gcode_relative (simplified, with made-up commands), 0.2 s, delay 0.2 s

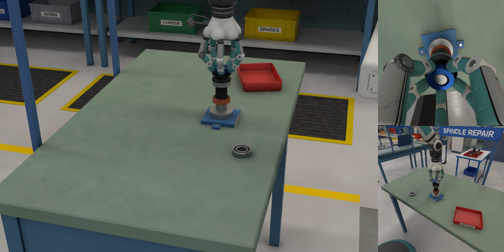R 571 -134 168, 0 0 -100, -85 -53 0, 38, tips 0 -28 146, 26 -9 146, 16 21 147, -15 21 146, -26 -7 147. Base. Camera 91 1225 724, 35 -81 -46, -92 -39 -2

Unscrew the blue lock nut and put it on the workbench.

G91 G1 X0.6 Y0.6 Z0.3 A-0.3 B-0.3 C11.4 S20.0
